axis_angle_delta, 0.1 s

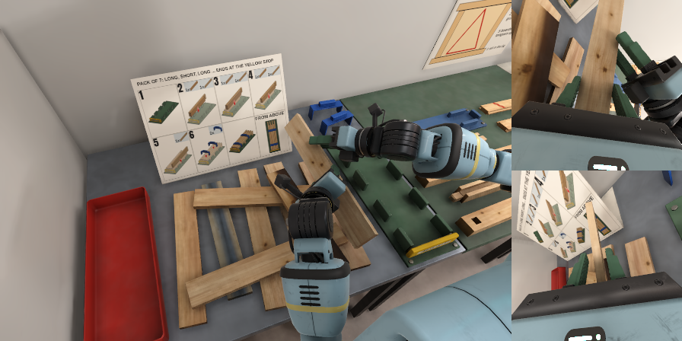R 552 49 157, 71 43 -55, 1 -79 -61, 32. L 453 79 137, 67 -59 -45, -1 -62 79, 57. Base. Camera 97 390 699, 60 -22 -77, -33 -94 1

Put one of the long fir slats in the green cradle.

right position: -0.1 0.1 -0.1; gripper: 2.9
left position: 0.0 0.0 0.0; rotation: -0.41 -0.91 -0.10 0.1; gripper: 4.7
base: 0.0 0.0 0.0
